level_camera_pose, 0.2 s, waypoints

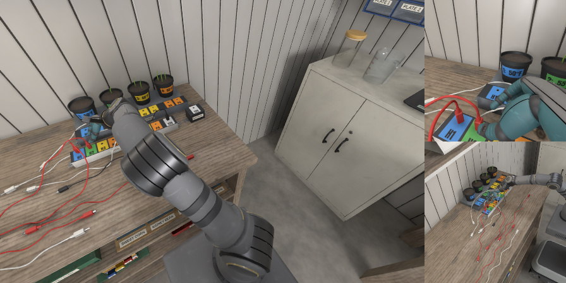R -428 486 452, -57 74 -35, -51 1 86, 16, tips 13 19 105, 13 59 105, 6 37 61. Base. Head -30 49. Camera 571, 0 75 66, 100 0 0
R393622363443574465449501586016t500500500i500500500m500500500 B500500500 E500500

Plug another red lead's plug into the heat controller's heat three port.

R407614361451582471449500586014t500502500i500499500m500500501
